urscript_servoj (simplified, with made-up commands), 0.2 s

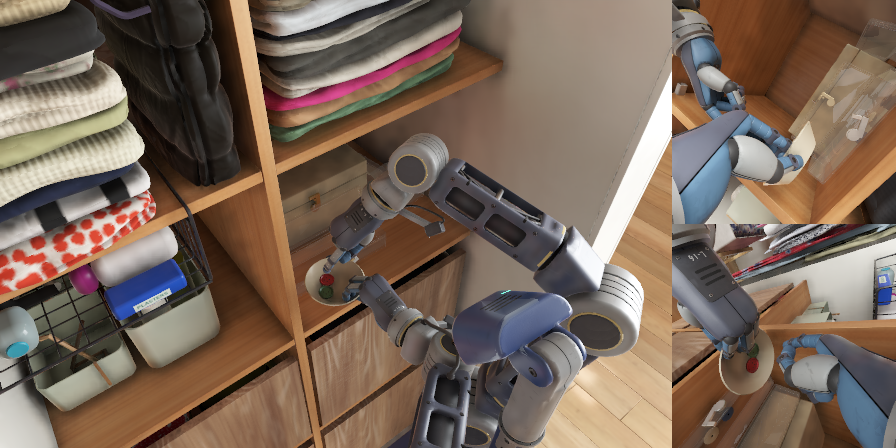R joints -39 -26 -16 96 11 78 -72, 449 -44 166, 40 -15 -90, 7 99 -13, 0, tips 28 65 79, 24 93 102, 4 34 53, -8 32 49. L joints -31 -37 34 139 -76 59 102, 416 -34 84, 76 13 -63, -64 2 -77, 0, tips 14 -33 104, 17 -45 106, 3 -41 103, -11 -40 103. Torso joints 334. Camera -35 292 804, 60 -39 -70, -58 -81 -5
right: servoj([-0.6745, -0.4591, -0.2792, 1.6674, 0.1889, 1.3559, -1.2621])
right: rq_move(255)
right: set_thumb([0.028, 0.065, 0.079])
right: set_index([0.024, 0.093, 0.102])
right: set_middle([0.004, 0.034, 0.053])
right: set_ring([-0.008, 0.032, 0.049])
left: servoj([-0.5427, -0.6477, 0.5902, 2.4320, -1.3308, 1.0374, 1.7736])
left: rq_move(255)
left: set_thumb([0.014, -0.033, 0.104])
left: set_index([0.017, -0.045, 0.106])
left: set_middle([0.003, -0.041, 0.103])
left: set_ring([-0.011, -0.040, 0.103])
set_torso([0.334])

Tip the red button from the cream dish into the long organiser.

right: servoj([-0.6959, -0.4643, -0.3063, 1.6661, 0.1993, 1.3677, -1.3115])
right: set_thumb([0.028, 0.066, 0.080])
right: set_index([0.024, 0.092, 0.101])
left: servoj([-0.6306, -0.7327, 0.4874, 2.4144, -1.3088, 0.9642, 1.6232])
left: set_thumb([0.015, -0.062, 0.087])
left: set_index([0.015, -0.022, 0.094])
left: set_middle([0.004, -0.037, 0.101])
left: set_ring([-0.009, -0.034, 0.099])
